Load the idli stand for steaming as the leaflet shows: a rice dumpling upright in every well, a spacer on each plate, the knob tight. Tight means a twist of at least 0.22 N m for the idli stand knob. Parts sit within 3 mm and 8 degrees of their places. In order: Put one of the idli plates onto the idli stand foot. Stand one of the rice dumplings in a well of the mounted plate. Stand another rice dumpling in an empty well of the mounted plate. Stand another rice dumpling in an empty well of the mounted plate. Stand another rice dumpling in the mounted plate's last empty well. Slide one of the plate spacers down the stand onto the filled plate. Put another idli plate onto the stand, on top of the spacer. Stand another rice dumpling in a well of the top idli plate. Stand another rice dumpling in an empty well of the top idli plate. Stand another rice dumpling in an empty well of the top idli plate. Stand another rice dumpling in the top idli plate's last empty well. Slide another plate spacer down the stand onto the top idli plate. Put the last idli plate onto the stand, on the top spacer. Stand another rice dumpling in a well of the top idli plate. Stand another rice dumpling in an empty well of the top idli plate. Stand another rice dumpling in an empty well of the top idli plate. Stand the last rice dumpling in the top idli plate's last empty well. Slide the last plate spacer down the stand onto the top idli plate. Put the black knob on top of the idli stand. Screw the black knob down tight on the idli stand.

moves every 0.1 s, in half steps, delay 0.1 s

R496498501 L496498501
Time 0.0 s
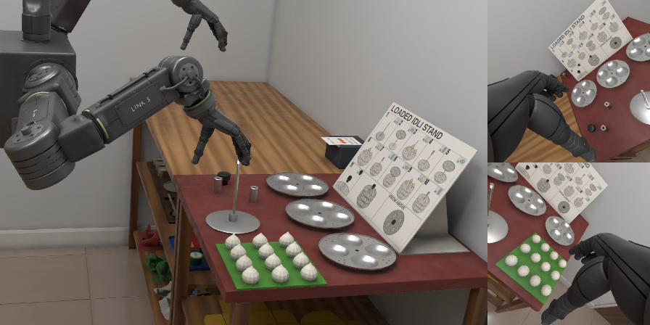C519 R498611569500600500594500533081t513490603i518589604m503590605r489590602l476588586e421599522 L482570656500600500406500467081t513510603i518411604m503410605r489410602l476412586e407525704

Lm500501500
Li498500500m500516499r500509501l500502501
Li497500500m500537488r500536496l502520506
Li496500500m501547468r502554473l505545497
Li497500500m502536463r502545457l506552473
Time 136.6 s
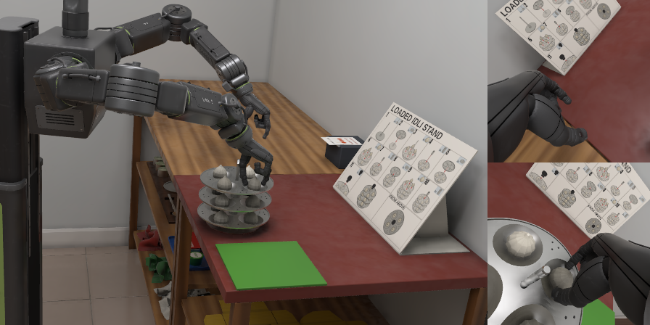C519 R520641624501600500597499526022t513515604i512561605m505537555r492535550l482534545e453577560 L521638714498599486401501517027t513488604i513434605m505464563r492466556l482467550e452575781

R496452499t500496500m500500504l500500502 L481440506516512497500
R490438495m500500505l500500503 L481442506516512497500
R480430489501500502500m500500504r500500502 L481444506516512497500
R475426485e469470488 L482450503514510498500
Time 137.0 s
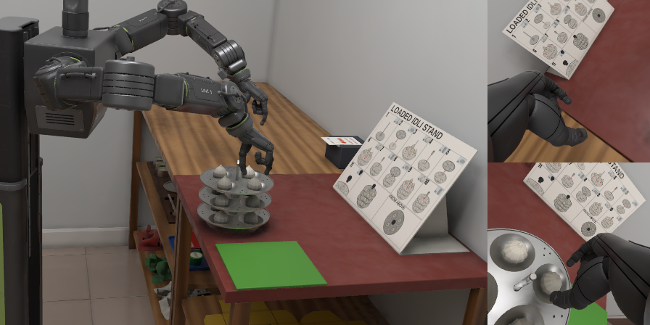C519 R519632623501600500597499526028t513511604i512567605m505537561r492535552l482534547e450574558 L518628716499600495403501524027t513488604i513434605m505464563r492466556l482467550e449571782

R472430483499500502500r500500502l500500501e469472488 L486458502512508499500e493476496
R478450488m500500501l500500501 L490474503e496482495
Rr500499503l501499502 L494486502
hold
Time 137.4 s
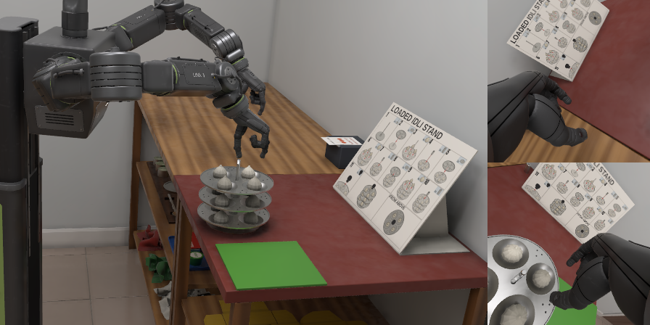C519 R516623621500600500597500526028t513511604i512567605m505537562r492534554l482534549e446570556 L517623716500600500404500527027t513488604i513434605m505464563r492466556l482467550e448567782

R498498501
hold
hold
B500500497
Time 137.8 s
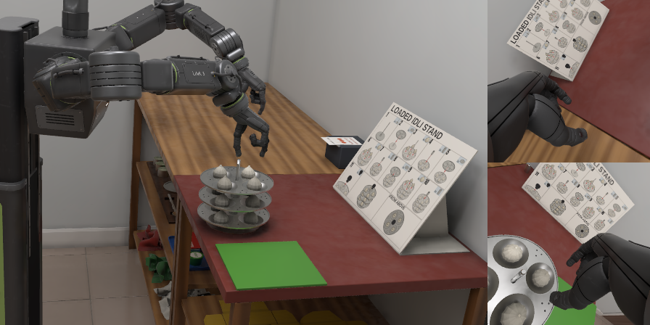C519 R516623621500600500597500526028t513511604i512567605m505537562r492534556l482533550e446570556 L517623716500600500404500527027t513488604i513434605m505464563r492466556l482467550e448567782

B499502490
B498505478
B498507466
B498509455
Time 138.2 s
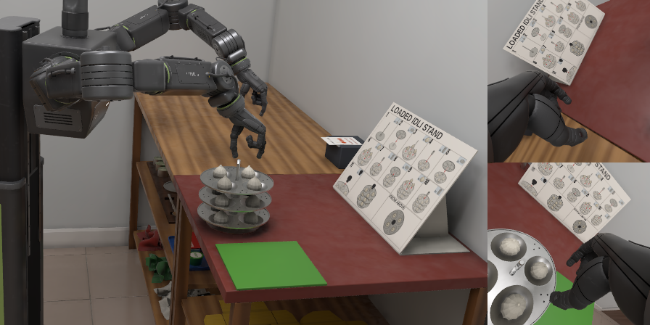C519 R513623617500600500598500521028t513511604i512567605m505537562r492534556l482533550e442570555 L518623712500600500405500531027t513488604i513434605m505464563r492466556l482467550e451567781

R498498501 B497511446
B496512438
B495513431
B495515425
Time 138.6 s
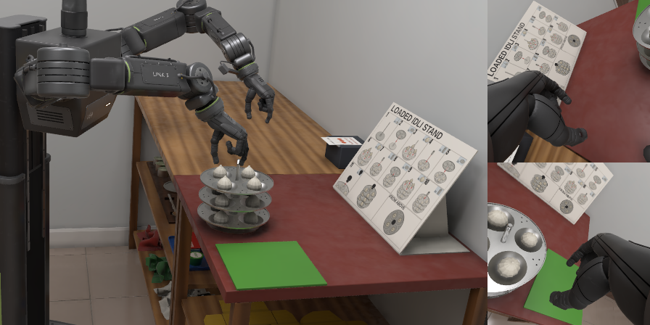C519 R499623599500600500600500502028t513511604i512567605m505537562r492534556l482533550e416570553 L523623692500600500413500549027t513488604i513434605m505464563r492466556l482467550e471567772

B496516421
B496516420
B495516421
B495516423
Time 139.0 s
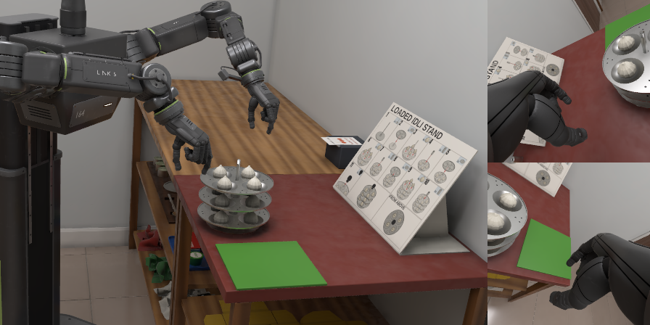C519 R478623582500600500598500479028t513511604i512567605m505537562r492534556l482533550e386570556 L522623667500600500427500568027t513488604i513434605m505464563r492466556l482467550e491567756

B496515426
B496513431
B496512439
B497511448
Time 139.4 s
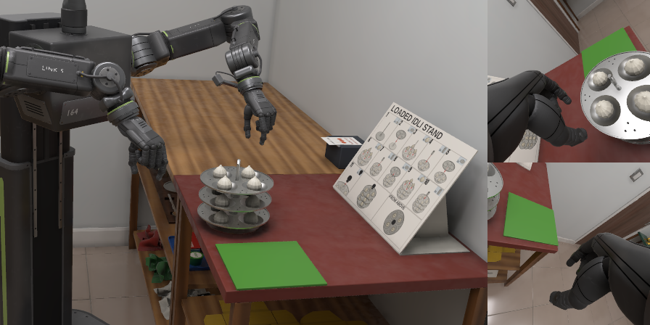C519 R457623572500600500591500459028t513511604i512567605m505537562r492534556l482533550e362570565 L517623645500600500442500581027t513488604i513434605m505464563r492466556l482467550e505567740

B498509458
B498506468
B498503480
B499501491
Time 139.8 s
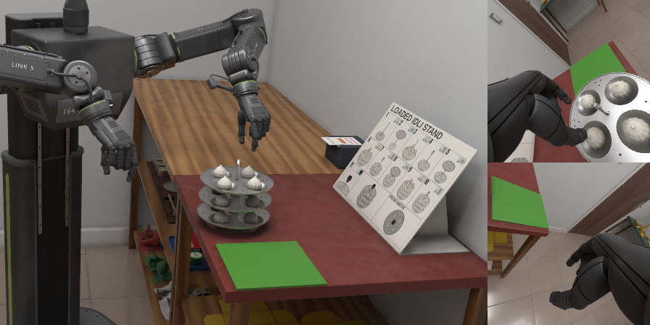C519 R446623568500600500587500451028t513511604i512567605m505537562r492534556l482533550e351570571 L514623636500600500450500587027t513488604i513434605m505464563r492466556l482467550e510567730

hold
hold
hold
hold
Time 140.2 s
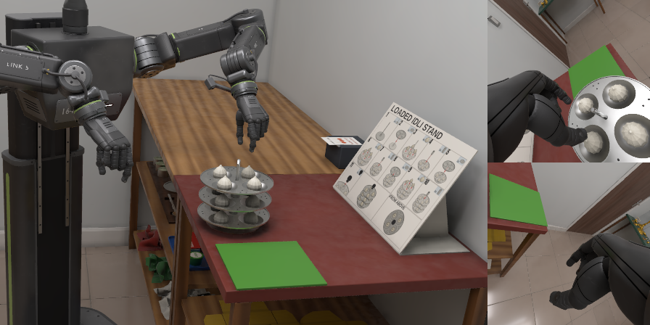C519 R445623568500600500587500450028t513511604i512567605m505537562r492534556l482533550e350570571 L513623635500600500451500587027t513488604i513434605m505464563r492466556l482467550e510567730

hold
hold
L511512536496486501500
L523528572492474502500
L537542606486462502500e490574607
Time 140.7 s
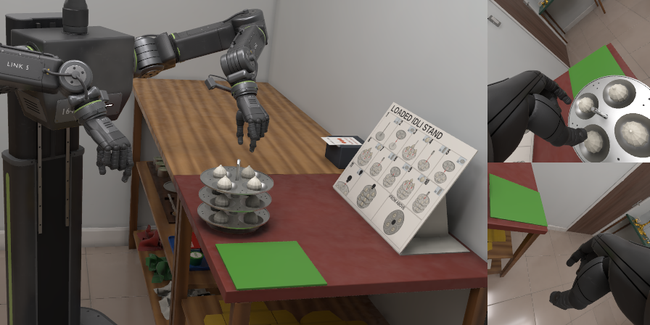C519 R445623568500600500587500450028t513511604i512567605m505537562r492534556l482533550e350570571 L513623636500600500449500586027t513488604i513434605m505464563r492466556l482467550e510568731

L541550619486458502500e481588618
L542554623486454502500e469596620
L542556623487454504500
L544556622486454502500
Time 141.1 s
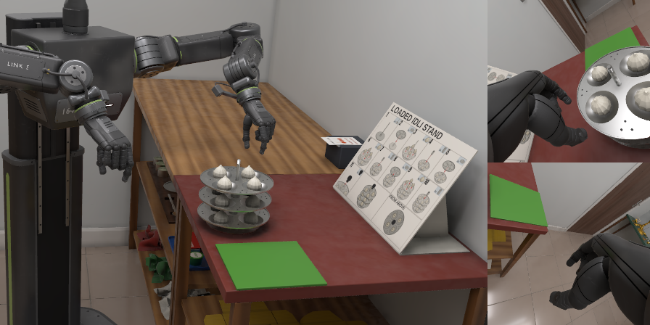C519 R446623568500600500587500450028t513511604i512567605m505537562r492534556l482533550e350570571 L521632656499600491429506570027t513488604i513434605m505464563r492466556l482467550e505585755

L548556621486454502500
L554552620486452502500
L562550617487452504500
L571546613487454504500
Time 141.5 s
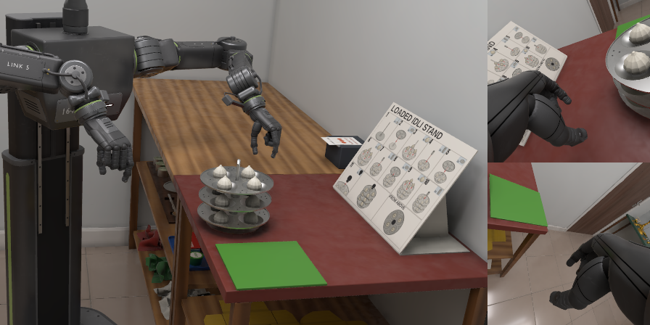C519 R445623568500600500587500450028t513511604i512567605m505537562r492534556l482533550e350570571 L529641676501598482413510548027t513488604i513434605m505464563r492466556l482467550e493597771

L578542608486454502500
L586538602486454502500e454530534
L593532598486454502500e469520522
L600528592486452502500e486504510
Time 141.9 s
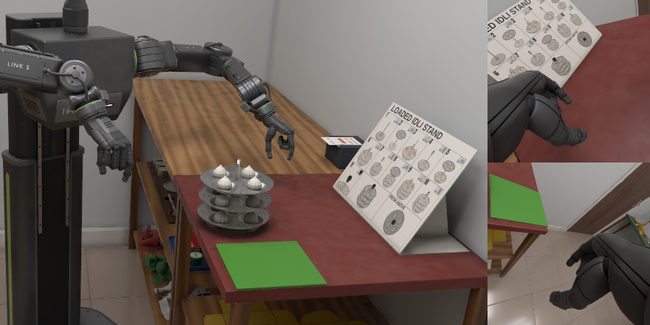C519 R446623568500600500587500450028t513511604i512567605m505537562r492534556l482533550e350570571 L541648691504597475404511526027t513488604i513434605m505464563r492466556l482467550e486601778

L605524586486452502500
L609520580486452502500
L614516575486454502500
L617512572485454500500
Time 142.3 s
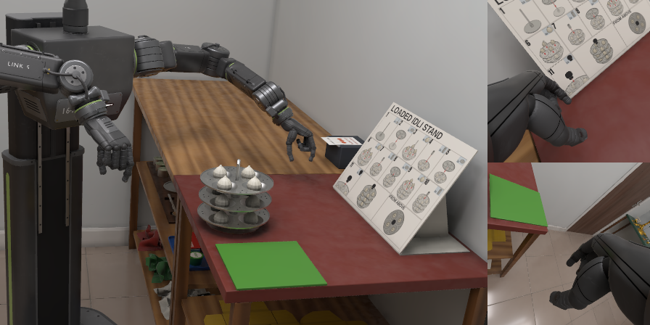C519 R446623568500600500587500450028t513511604i512567605m505537562r492534556l482533550e350570571 L558652706509595469400509499027t513488604i513434605m505464563r492466556l482467550e485602779

L620510567487454500500
L619508565487452500500
L621508563486452502500
L621508563486452502500
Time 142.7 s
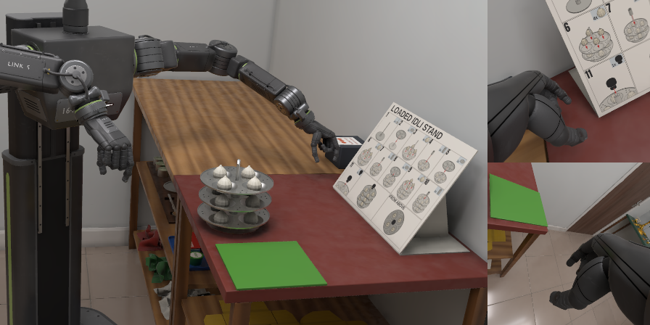C519 R446623568500600500587500450028t513511604i512567605m505537562r492534556l482533550e350570571 L581655719517592464405506469027t513488604i513434605m505464563r492466556l482467550e494597771

L620508561485454500500e567478418
Re502504499 L615510558487456500500e567490409
L605512551489462499500
L572508533494474500500
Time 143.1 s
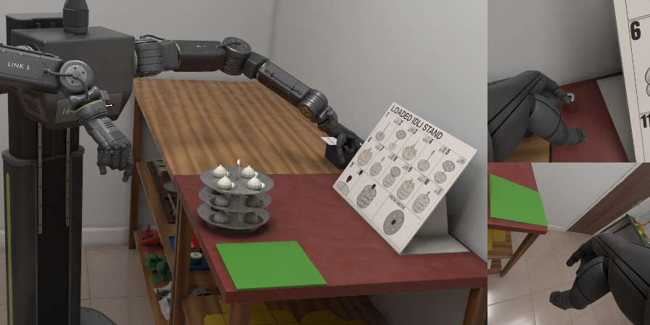C519 R446623568500600500587500450028t513511604i512567605m505537562r492534556l482533550e350570571 L601658729525589462416501446027t513488604i513434605m505464563r492466556l482467550e504594758

hold
hold
hold
hold
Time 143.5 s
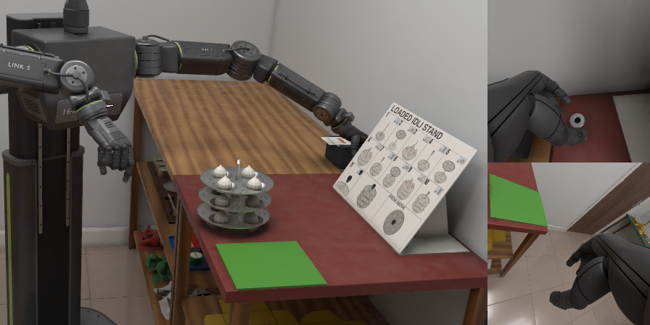C519 R446623568500600500587500450028t513511604i512567605m505537562r492534556l482533550e350571571 L608659733528588463421499439027t513488604i513434605m505464563r492466556l482467550e507595753

hold
hold
hold
L497496497
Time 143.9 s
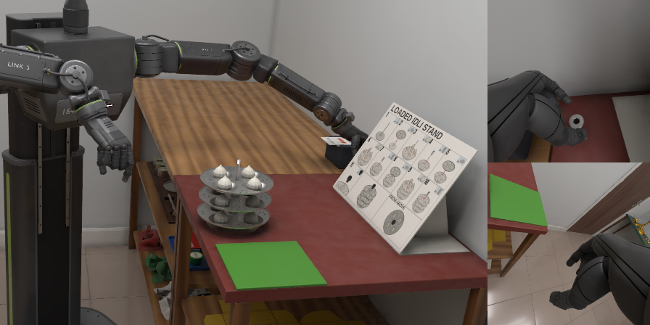C519 R446623568500600500587500450028t513511604i512567605m505537562r492534556l482533550e350571571 L608659732528588463421500439027t513488604i513434605m505464563r492466556l482467550e507595752

L496494495
hold
hold
hold
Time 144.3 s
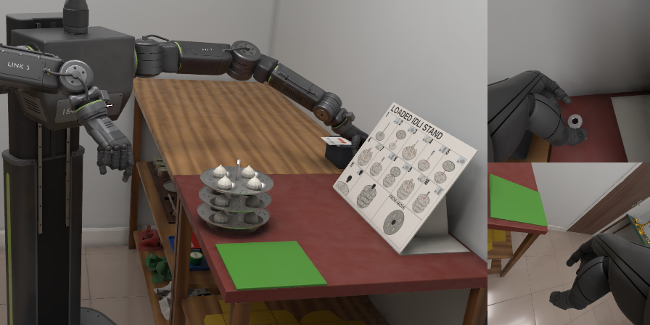C519 R446623568500600500587500450028t513511604i512567605m505537562r492534556l482533550e350571571 L608658732528588463421500439027t513488604i513434605m505464563r492466556l482467550e507595752

hold
L496512501499500498500t500494500i500505500
L494524502
L494534502i500505500
L496534501t500496500i500505500
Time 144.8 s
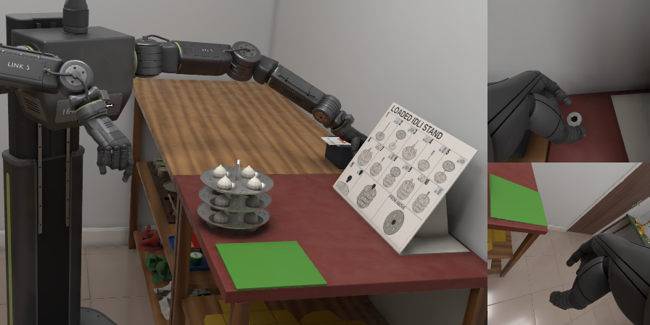C519 R446623568500600500587500450028t513511604i512567605m505537562r492534556l482533550e350571571 L608662732529588463421500439019t513483604i513438605m505464563r492466556l482467550e508596752

L496524501t500496500i500505500
Lt500496500i500505500
Lt500496500i500505500
Lt500496500i500505500
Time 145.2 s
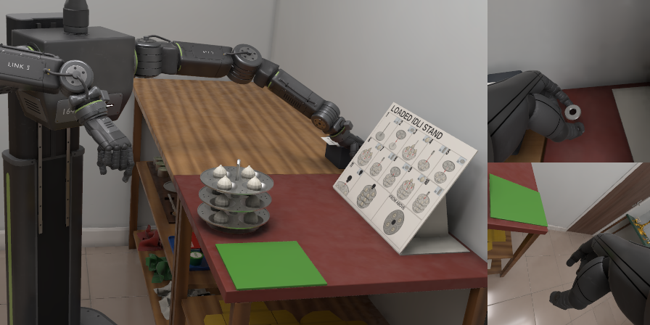C519 R446623568500600500587500450028t513511604i512567605m505537562r492534556l482533550e350571571 L608665732529588463421500439012t513479605i513443605m505464563r492466556l482467550e508597750

Lt500496500i500505500
L498494499t500499500i500502500
L498484499t500495498i500506498m500500499r500500499l500500499
L493472496500502500500t500491497i501510496m500500498r500500498l501500498
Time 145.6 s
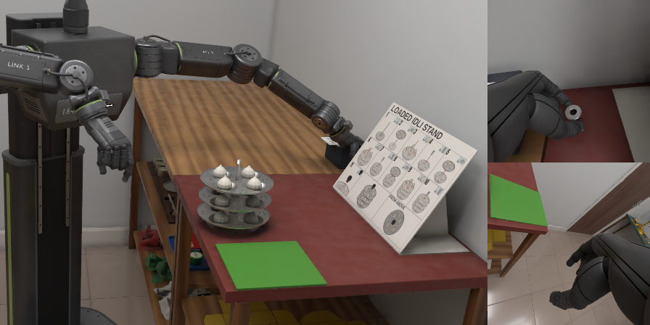C519 R446623568500600500587500450028t513511604i512567605m505537562r492534556l482533550e350571571 L608664732529588463421500439011t513478605i513445606m505464562r492466555l482467550e508597750

L464462485500504500500t501488496i502512496m500500497r500500497
L430458468500508500500t501488497l501500498
L399460453500514500500m500500497r500500498l501500498
L383464443499522498500r500500498
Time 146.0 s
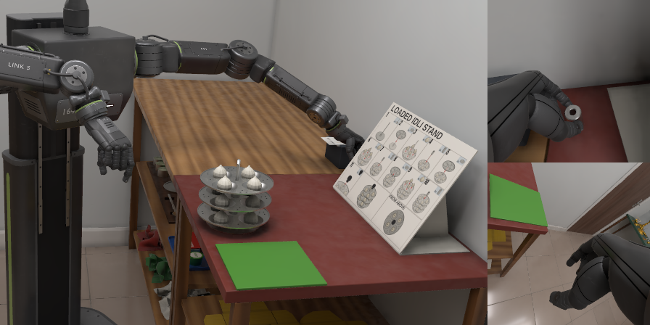C519 R446623568500600500587500450028t513511604i512567605m505537562r492534556l482533550e350571571 L599659728527588462419500442009t513477604i513446605m505464559r492467553l483467547e503595760

L377470436498528499500m500500497r500500498l500500498
L379472429498532501500
L383470422498532501500m500500497r500500498l500500498
L388468416499532502500
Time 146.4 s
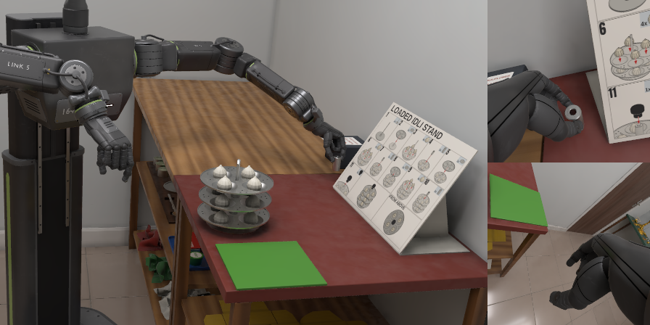C519 R446623568500600500587500450028t513511604i512567605m505537562r492534556l482533550e350570571 L580654717522588458411501455009t513477604i513446605m505464556r492467550l482467545e493596772

L392466411499532502500m500500498r500500498l500499498
L396462408499532502500
L401460404500532500500m500499498r500499499e492502507
L404458401500532500500e503502497
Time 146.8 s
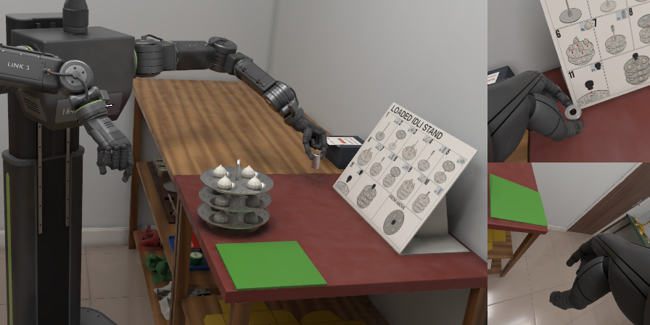C519 R446623568500600500587500450028t513511604i512567605m505537562r492534556l482533550e350570571 L563648702514588455404501471009t513477604i513446605m505463554r492467549l482466544e490597775

L409456397498532501500e513500488
L411456395499532502500r499499499l500499499
L413454394499534502500
L415452394501534502500
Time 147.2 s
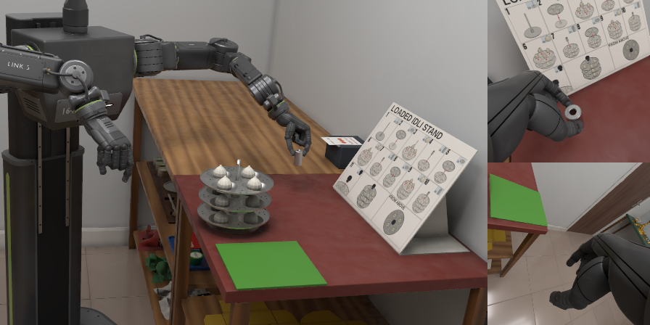C519 R446623568500600500587500450028t513511604i512567605m505537562r492534556l482533550e350570571 L548641685506588453401501489010t513477604i513446605m505463553r491465548l482465543e492596772

L416452393500532500500
L418452393500532500500r500499499
L418452393498532501500
L420452392499532502500
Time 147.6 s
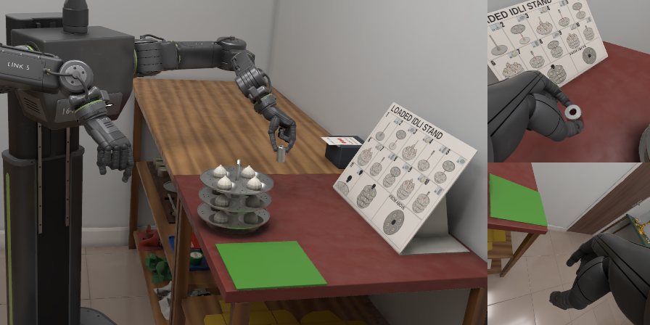C519 R446623568500600500587500450028t513511604i512567605m505537562r492534556l482533550e350570571 L535633667498588453400501507010t513477604i513446605m505463553r491465547l482465543e500593764

L420452392499532502500
L420452392500530500500e548460415
L420452392500530500500e544452408
L420454392500530500500
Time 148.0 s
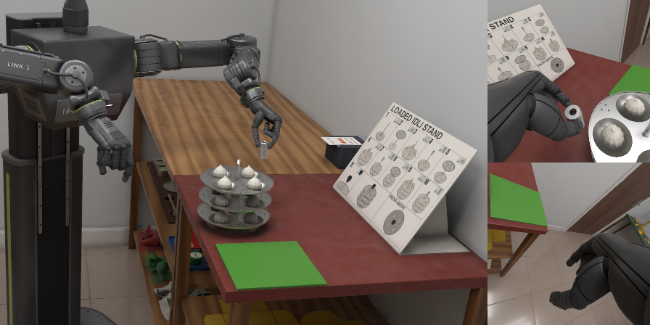C519 R446623568500600500587500450028t513511604i512567605m505537562r492534556l482533550e350570571 L522626649489588454403500524010t513477604i513446605m505463553r491465547l482465543e508587751

L424462397500528500500
L431470408498524501500
L452482437498516501500
L472490469
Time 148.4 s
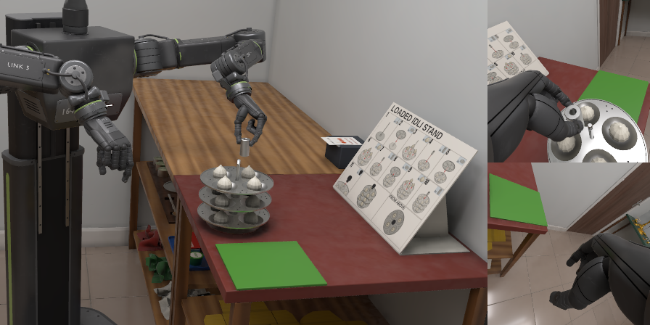C519 R445623568500600500587500450028t513511604i512567605m505537562r492534556l482533550e350570571 L511621633483588457407500537010t513477604i513446605m505463553r491465547l482465543e513581736

hold
hold
hold
hold
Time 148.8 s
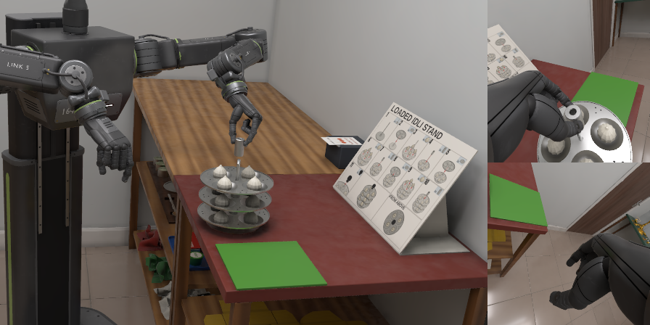C519 R445623568500600500587500450028t513511604i512567605m505537562r492534556l482533550e350570571 L509620632482588456408500539010t513477604i513446605m505463553r491465547l482465543e513580734

hold
Lt502488497r500499500
L501498504
hold
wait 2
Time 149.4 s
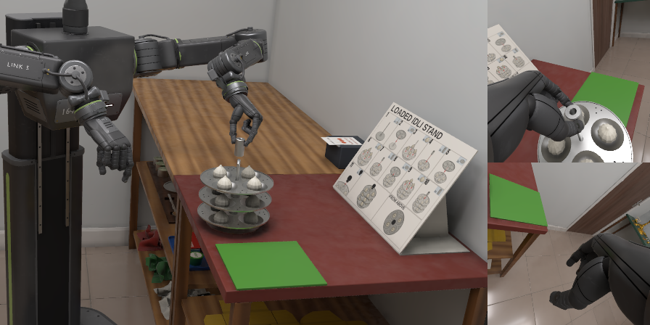C519 R445623568500600500587500450028t513511604i512567605m505537562r492534556l482533550e350570571 L510620632482588456408500539009t513477604i513446605m505463553r492464547l482465543e513581735

hold
L499504502
L501510502
L501514502
L501514502
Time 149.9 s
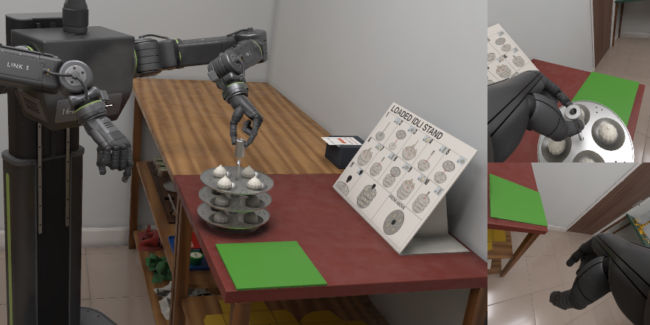C519 R445623568500600500587500450028t513511604i512567605m505537562r492534556l482533550e350570571 L510621632482588456408500539009t514477604i513446605m505463553r492464547l482465543e513581735

L499516502
L497518503
L496514501
L498508501
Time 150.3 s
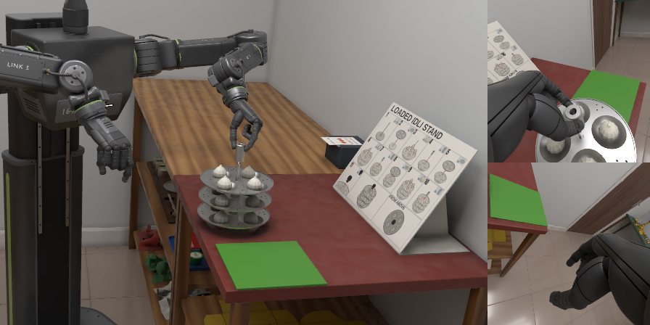C519 R445623568500600500587500450028t513511604i512567605m505537562r492534556l482533550e350570571 L510624632482588456408500539009t514477604i513446605m505463553r492464547l482465543e513582735

hold
hold
hold
L499522502
L499546502
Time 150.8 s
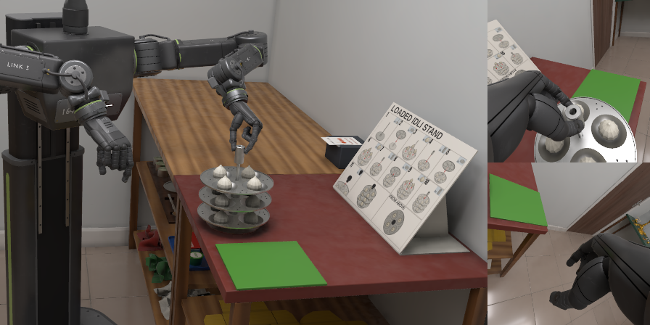C519 R445623568500600500587500450028t513511604i512567605m505537562r492534556l482533550e350570571 L510625632482588456408500539009t514477604i513446605m505463553r492464547l482465543e513583735

L499560502e503520491
L499556502e503518491
L499538502e502510493
hold
